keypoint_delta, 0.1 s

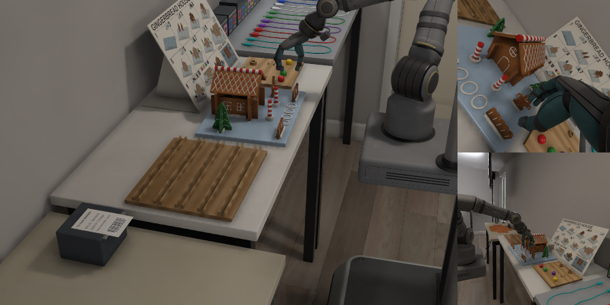R 169 783 1830, -1 100 0, -100 -1 7, 32, tips 13 17 105, 18 62 106, 3 62 106. Base. Camera 1734, -1 51 86, 100 2 0

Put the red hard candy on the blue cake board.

R492505562505500502496500499t500500500i500500500m500500500
